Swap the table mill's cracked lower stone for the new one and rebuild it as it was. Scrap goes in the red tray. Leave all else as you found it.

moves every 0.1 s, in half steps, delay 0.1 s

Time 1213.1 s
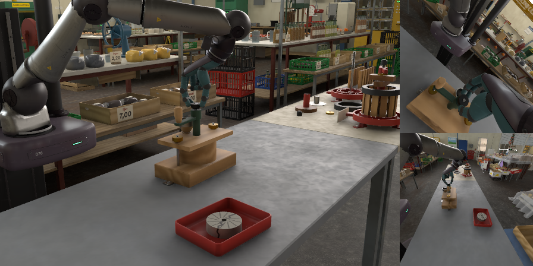C517 R495561529500600500414500551024t515526625i524565626m507564626r490540566l478539559e435495503

Rt501517495i498492497m499493496r500500497l501500498
Rt503528491i498488495m499489494
Rt503528490i498486495m500488494r500500497l501500497
R497498501500514500500t503528490i498484494m500487494r500500497
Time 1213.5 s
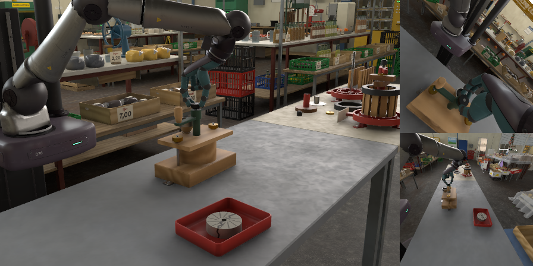C517 R495561529500600500414500551021t515527624i524564626m506563625r490540564l479539558e435495503

R497498501500536500500r500500497l501500497
R496498500501570498500i497485495r500500497
R497498501501604498500r500500497l500500498
R497498501500630500500t505528490r500501497l500500498
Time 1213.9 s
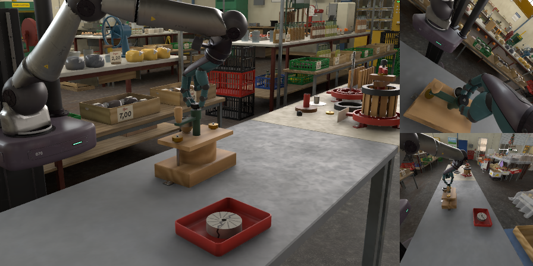C517 R495561529500600499431500572020t513528624i525563625m507563625r490540560l479539554e433493502

R497498501500642500500
R497498501500646500500
R497498501501646498500t507528490r500501498l500501499
R496498500501646498500
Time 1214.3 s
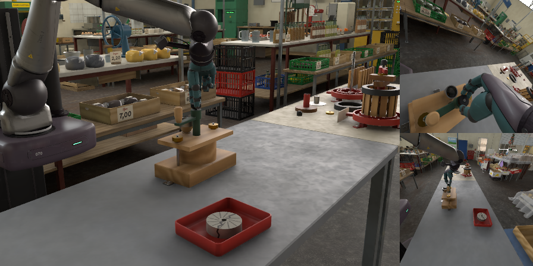C517 R495561529499600499509501600020t512528624i525563625m507563625r490541558l479539553e416481501

R496498500501646498500
R496498500501634498500t508528490r499501499l500501499
R496498500501612498500
R496498500499594497500
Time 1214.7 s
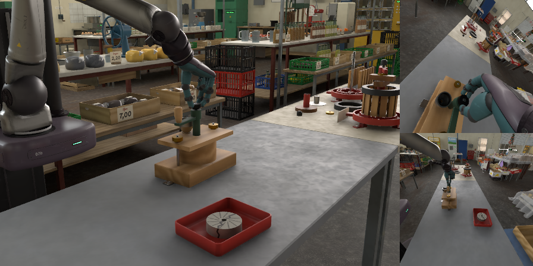C517 R495561529499600500581501558020t513528624i525563625m507563625r490542556l478541551e398471514

R495498501498582499500
R495498501498576499500
R495498501500570500500t507528490i497484495r500501500l500501500
R496500502500566500500
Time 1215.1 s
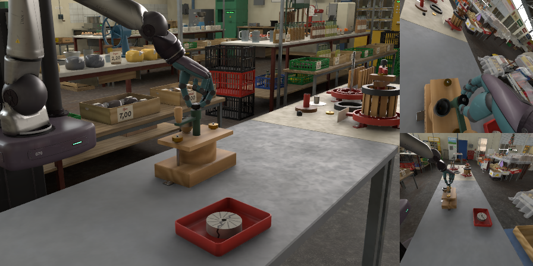C517 R495561528499600500599501511020t514528624i525564626m507563625r490542556l478541551e390468523

R495498504498566499500e496500537
R495500504498568499500
R495500504498574499500i496483494
R496498502497580501500
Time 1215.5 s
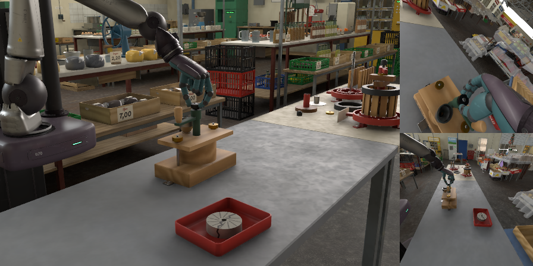C517 R495561528500600501597501476020t515529624i525564626m507563625r490543556l478542551e389468529

R496498502497584501500
R498498503497602501500
R499498502497622501500
R499498502497638501500
